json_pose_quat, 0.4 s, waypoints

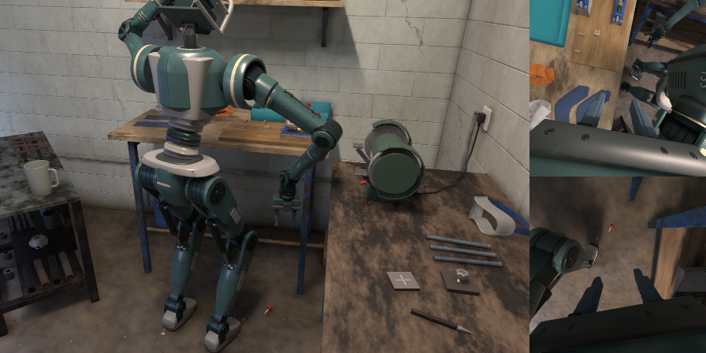R 183 -318 577, -3 3 -100, 51 -86 -4, 55. L 297 214 1273, 6 -30 -95, -95 -31 4, 44. Base. Camera -1084 -929 1424, 79 45 -41, 50 -87 2
{"right": {"position": [0.183, -0.318, 0.577], "rotation": [0.019, -0.963, -0.267, 0.010], "gripper": 0.055}, "left": {"position": [0.297, 0.214, 1.273], "rotation": [0.106, 0.802, -0.577, 0.114], "gripper": 0.044}, "base": [0.000, 0.000, 0.000]}

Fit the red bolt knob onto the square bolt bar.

{"right": {"position": [0.163, -0.325, 0.527], "rotation": [0.011, -1.000, -0.010, 0.003]}, "left": {"position": [0.298, 0.214, 1.273], "rotation": [0.105, 0.802, -0.577, 0.114]}}
